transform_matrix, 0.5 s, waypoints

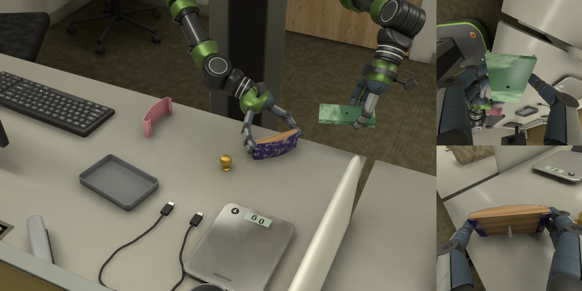R 467 54 41, 80 38 -46, 43 -90 0, 119, tips 0 -68 146, 12 68 147, -12 68 148. L 517 239 154, -6 -27 -96, 98 -18 -1, 59, tips 0 38 145, 12 -39 146, -12 -39 146. Base. Camera 1580 -72 907, -78 -1 -62, -1 100 0
right matrix: 0.417 0.430 0.801 0.467 0.194 -0.903 0.383 0.054 0.888 -0.004 -0.460 0.041; gripper: 0.119; thumb: 0.000 -0.068 0.146; index: 0.012 0.068 0.147; middle: -0.012 0.068 0.148
left matrix: 0.166 0.985 -0.056 0.517 0.946 -0.175 -0.274 0.239 -0.280 -0.007 -0.960 0.154; gripper: 0.059; thumb: 0.000 0.038 0.145; index: 0.012 -0.039 0.146; middle: -0.012 -0.039 0.146
base: 0.000 0.000 0.000

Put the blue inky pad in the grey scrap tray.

right matrix: 0.311 0.482 0.819 0.469 0.170 -0.876 0.451 0.049 0.935 -0.002 -0.354 0.039; gripper: 0.104; thumb: 0.000 -0.056 0.149; index: 0.012 0.058 0.149; middle: -0.012 0.059 0.150
left matrix: 0.166 0.985 -0.056 0.518 0.945 -0.175 -0.275 0.239 -0.281 -0.008 -0.960 0.154; gripper: 0.044; thumb: 0.000 0.021 0.142; index: 0.012 -0.024 0.144; middle: -0.012 -0.024 0.144
